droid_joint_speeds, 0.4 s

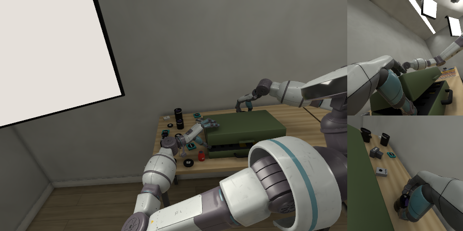R joints 104 37 -69 87 62 -62 20, 890 -99 856, 0 1 -100, 88 48 0, 46, tips 22 24 153, 33 90 155, 9 91 155. L joints 43 62 -16 110 153 -48 -74, 617 222 930, 11 -84 -52, -32 47 -82, 110, tips 21 7 153, 30 -123 155, 6 -123 154. Torso joints 347. Base. Camera -223 477 1601, 86 -6 -51, -15 -98 -14

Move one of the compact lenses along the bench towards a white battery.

[0.00, 0.00, 0.00, 0.00, 0.00, 0.00, 0.00, 0.76, 0.003, 0.032, -0.007, -0.001, -0.014, -0.002, 0.000, -0.015, -0.004, 0.00, 0.00, 0.00, 0.00, 0.00, 0.00, 0.00, 0.10, 0.000, 0.000, 0.000, 0.000, 0.000, 0.000, 0.000, 0.000, 0.000, 0.000, 0.000, 0.000, 0.000]
